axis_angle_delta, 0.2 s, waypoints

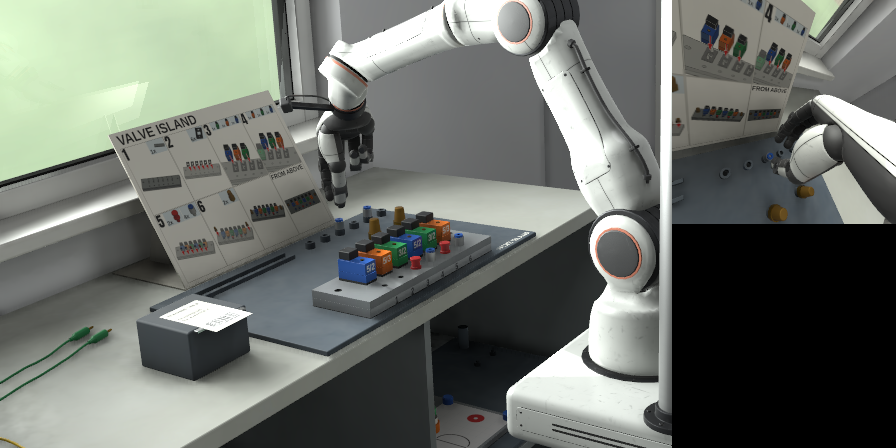R 742 -162 91, 1 0 -100, 71 -70 1, 28, tips 21 41 176, 34 91 178, 9 91 178, -14 57 94, -31 56 85. Base. Camera -564 1422 656, 61 -74 -29, -78 -62 -8

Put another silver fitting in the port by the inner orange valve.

position: 0.2 0.3 -1.4; rotation: 0.40 -0.92 -0.03 0.3; gripper: 2.8; thumb: 0.0 0.0 0.0; index: 0.0 0.0 0.0; ring: 0.0 0.0 0.0; little: 0.0 0.0 0.0
base: 0.0 0.0 0.0
